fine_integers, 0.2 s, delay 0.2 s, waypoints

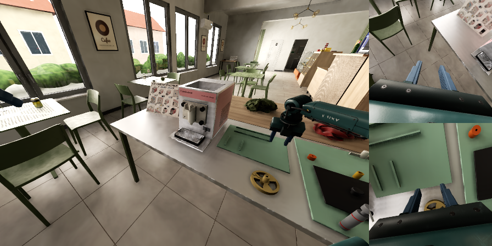R 486 -561 153, 15 -18 -97, -69 -72 3, 48. L 510 380 413, 64 0 -77, 0 -100 0, 43. Base. Camera 118 -18 527, 85 -18 -50, -20 -98 0
48629,-56105,15334,27972,-11168,3093,4808,51040,38041,41251,-29521,77,-10689,4294,0,0,0

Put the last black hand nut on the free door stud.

45039,-62138,13974,29066,-12054,43,4808,51053,38036,41276,-29518,74,-10683,4294,-4,-17,0
